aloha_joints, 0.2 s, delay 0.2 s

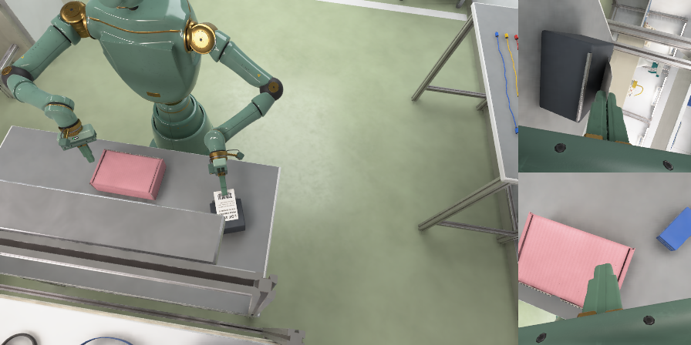R joints 86 31 -71 101 100 -100 -114, 550 -86 185, 36 23 -91, 52 -85 -1, 0. L joints 44 66 -61 114 7 -74 25, 568 405 108, 90 32 -30, 28 10 95, 0. Torso joints 333. Base. Camera 1007 561 1272, -42 -3 -91, -16 99 4
[0.762, 1.155, -1.070, 1.984, 0.131, -1.288, 0.434, 0.00, 1.497, 0.549, -1.244, 1.771, 1.739, -1.754, -1.984, 0.00, 0.333, 0.000, 0.000, 0.000]

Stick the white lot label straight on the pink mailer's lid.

[0.806, 1.232, -1.002, 2.141, 0.313, -1.391, 0.380, 0.00, 1.497, 0.548, -1.244, 1.769, 1.738, -1.754, -1.984, 0.00, 0.333, 0.000, 0.000, 0.000]
